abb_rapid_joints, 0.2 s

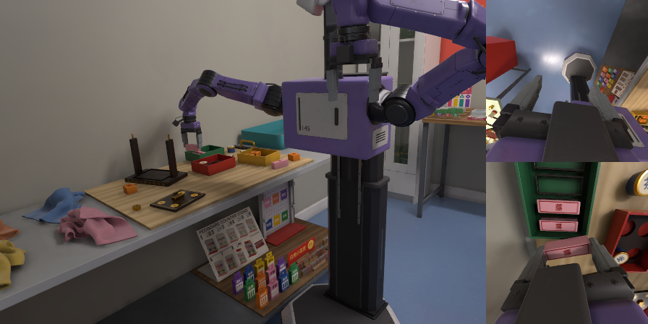R joints 126 56 -83 64 76 -80 79, 96 -805 108, 0 0 -100, -23 97 0, 84. L joints 159 59 62 115 4 -135 104, 350 240 409, 0 0 -100, 0 -100 0, 94. Torso joints 733. Base. Camera 1107 664 510, -65 -71 -28, -72 69 -8
T_ROB_R: MoveAbsJ [126.4,55.7,-82.6,63.9,75.6,-80.2,78.8], vmax, fine, tool0;
T_ROB_R: g_MoveTo 83.9;
T_ROB_L: MoveAbsJ [158.9,58.9,61.6,114.7,3.9,-135.1,103.9], vmax, fine, tool0;
T_ROB_L: g_MoveTo 94.0;
Set_torso [733.2];
Set_base [0.0,0.0,0.0];

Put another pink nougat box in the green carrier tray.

T_ROB_R: MoveAbsJ [130.7,63.7,-90.6,58.8,78.1,-82.7,83.0], vmax, fine, tool0;
T_ROB_R: g_MoveTo 73.9;
